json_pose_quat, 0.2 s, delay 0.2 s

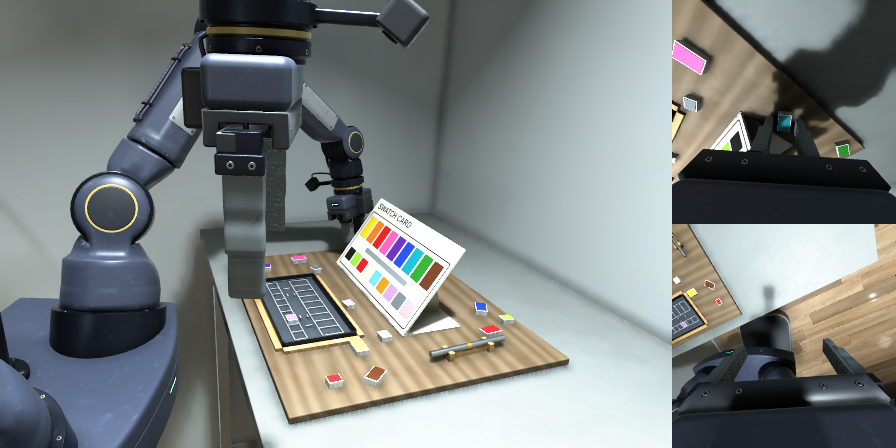R 340 -200 288, 0 0 -100, 0 -100 0, 110. L 448 468 31, 17 -12 -98, 56 83 0, 30. Base. Camera 385 -518 406, 2 95 -31, 100 -1 4
{"right": {"position": [0.340, -0.200, 0.288], "rotation": [0.000, 1.000, 0.000, -0.001], "gripper": 0.110}, "left": {"position": [0.448, 0.468, 0.031], "rotation": [0.099, 0.289, 0.952, -0.031], "gripper": 0.030}, "base": [0.000, 0.000, 0.000]}

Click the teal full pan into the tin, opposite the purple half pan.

{"left": {"rotation": [0.100, 0.290, 0.951, -0.029], "gripper": 0.000}}
